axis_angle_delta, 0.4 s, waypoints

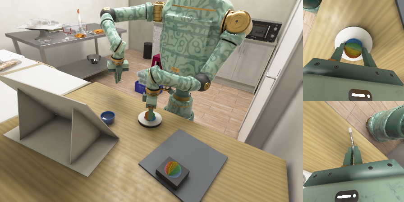R 398 -219 103, -7 -14 -99, -88 48 -1, 6. L 433 76 40, 0 0 -100, 80 59 0, 54. Base. Camera 967 501 554, -66 -53 -54, -66 75 7

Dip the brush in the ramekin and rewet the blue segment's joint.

right gripper: 0.0
left position: 0.1 0.1 0.3; gripper: 5.3
